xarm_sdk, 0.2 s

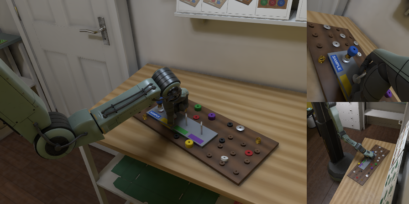R 626 28 831, 0 0 -100, 79 61 0, 20, tips 22 28 129, 23 84 131, 8 52 89, -13 48 80. Base. Camera 142 -632 1473, 43 70 -57, 80 -58 -12
arm.set_servo_cartesian([625.7, 28.3, 831.0, 179.8, 0.1, 127.5])
arm.set_gripper_position(151)
arm.move_thumb(22.4, 28.4, 128.6)
arm.move_index(22.5, 83.6, 130.8)
arm.move_middle(8.1, 52.3, 89.5)
arm.move_ring(-13.3, 48.3, 79.6)
base.move(0.0, 0.0, 0.0)

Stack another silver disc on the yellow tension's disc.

arm.set_servo_cartesian([625.5, 29.3, 845.6, 179.7, 0.1, 127.5])
arm.move_thumb(22.5, 28.3, 128.6)
arm.move_index(22.7, 83.3, 130.8)
arm.move_middle(8.1, 52.3, 89.6)
arm.move_ring(-13.2, 48.4, 79.7)
base.move(-0.1, 0.0, 0.0)
